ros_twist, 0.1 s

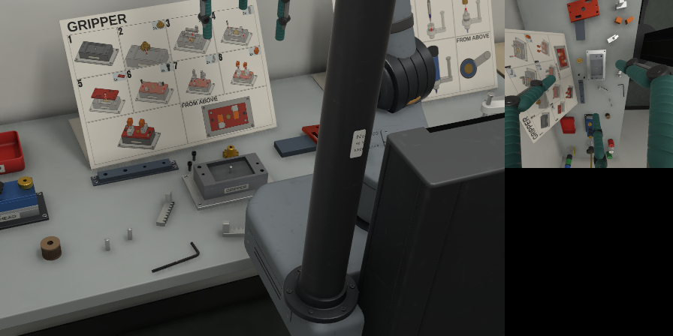R 521 49 333, 3 -2 -100, -77 -64 0, 128. Base. Camera -575 488 951, 72 -31 -62, -36 -93 5

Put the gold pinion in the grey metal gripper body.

twist: {linear: {x: 0.000, y: -0.002, z: -0.097}, angular: {x: 0.00, y: 0.00, z: 0.00}}
gripper: {position: 0.128}
cmd_vel: {linear: {x: 0.000, y: 0.000}, angular: {z: 0.00}}
